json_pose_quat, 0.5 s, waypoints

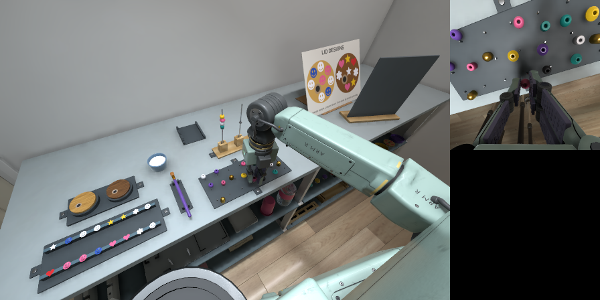R 498 -285 48, 1 0 -100, -30 -95 0, 14. Base. Head -28 45. Camera 228 -38 524, 63 -33 -71, -46 -89 0
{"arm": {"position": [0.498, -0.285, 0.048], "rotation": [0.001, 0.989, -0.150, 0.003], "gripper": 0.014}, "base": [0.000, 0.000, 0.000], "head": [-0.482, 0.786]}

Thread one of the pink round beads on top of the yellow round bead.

{"arm": {"position": [0.572, -0.279, 0.134], "rotation": [0.001, 0.989, -0.146, 0.003], "gripper": 0.009}}
